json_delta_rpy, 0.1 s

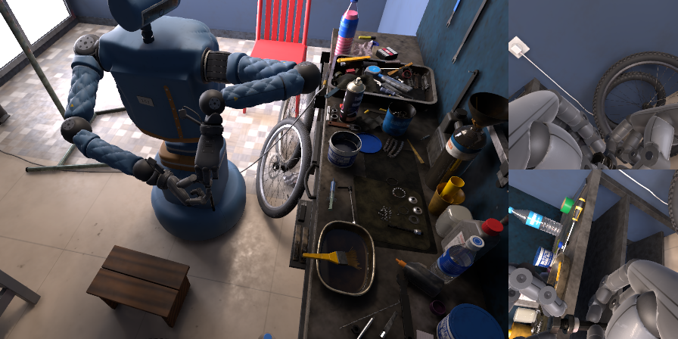R 506 312 87, -42 91 3, 81 39 -44, 0, tips 16 37 107, 24 52 109, 6 45 63, -14 43 56. L 506 305 143, 0 -1 -100, -99 -12 0, 11, tips 17 -32 124, 25 -59 125, 6 -60 124, -13 -41 62. Camera 1057 563 876, -63 -13 -76, -20 98 0

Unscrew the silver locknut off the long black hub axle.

{"left": {"position": {"x": 1.2, "y": 0.4, "z": -0.2}, "rotation": {"roll": 0.0, "pitch": 0.0, "yaw": 11.6}, "grip": 0.00}}
